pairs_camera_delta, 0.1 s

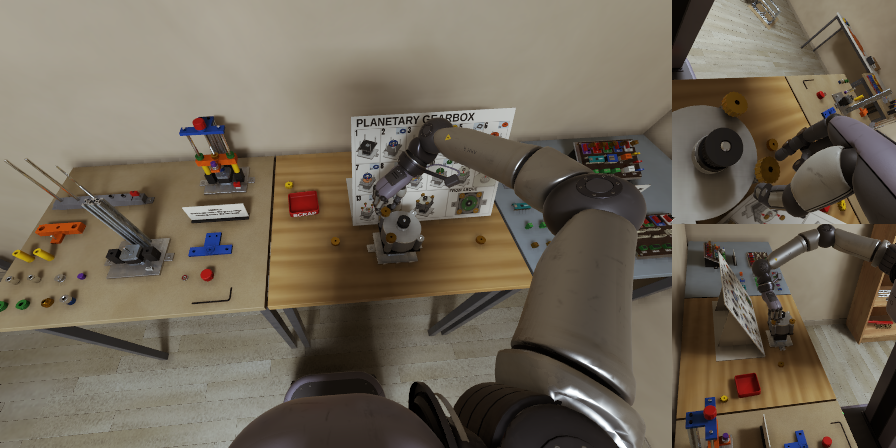R 125 -38 666, 2 55 84, -90 37 -23, 17, tips 12 19 105, 13 60 105, 6 37 62, -8 33 55. Base. Camera 669, 0 -55 -83

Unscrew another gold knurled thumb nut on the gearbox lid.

position x=-1 y=+4 z=+4 rotation rx=+0.2 ry=+20.1 rz=+31.4 grip=-1 thumb thumb_x=+0 thumb_y=+0 thumb_z=+0 index index_x=+0 index_y=-1 index_z=+0 middle middle_x=+0 middle_y=+0 middle_z=+0 ring ring_x=+0 ring_y=+0 ring_z=+0
